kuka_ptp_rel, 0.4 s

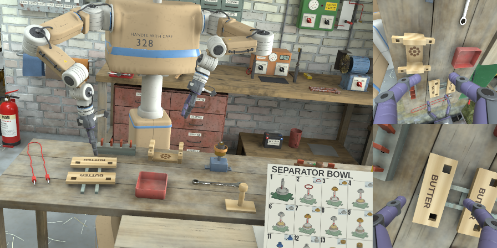R joints 73 53 -109 106 -52 -13 133, 310 -296 91, 2 18 -98, 100 8 3, 97, tips 0 -57 146, 0 56 147. L joints 85 27 -97 124 -63 -21 -9, 323 74 229, 17 -38 -91, 96 -13 24, 46, tips 0 32 146, 0 -31 146. Torso joints 665. Base. Camera 1776 -400 812, -88 29 -38, 28 96 9

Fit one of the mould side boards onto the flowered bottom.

R: PTP_REL {A1 -5.31, A2 -0.62, A3 1.21, A4 -5.18, A5 4.27, A6 0.16, A7 6.11}
R: GRIP(97.4)
L: PTP_REL {A1 0.15, A2 6.86, A3 6.23, A4 4.99, A5 1.84, A6 0.96, A7 25.76}
L: GRIP(46.4)
